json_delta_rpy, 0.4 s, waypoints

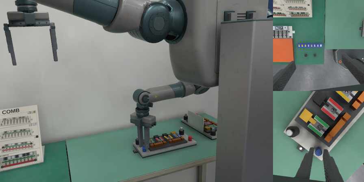R 411 86 53, 0 0 -100, -93 -38 0, 26. L 400 529 534, 0 0 -100, 0 -100 0, 128. Base. Camera -500 593 608, 86 -45 -25, -48 -88 -5

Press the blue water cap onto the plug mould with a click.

{"right": {"position": {"x": -14.9, "y": -14.3, "z": 85.2}, "rotation": {"roll": 0.0, "pitch": -0.2, "yaw": 0.0}}, "left": {"position": {"x": 0.4, "y": 0.1, "z": -0.2}, "rotation": {"roll": 0.1, "pitch": -0.1, "yaw": 0.0}}, "base": {"forward": -0.1, "left": 0.6, "turn_left": 0.0}}
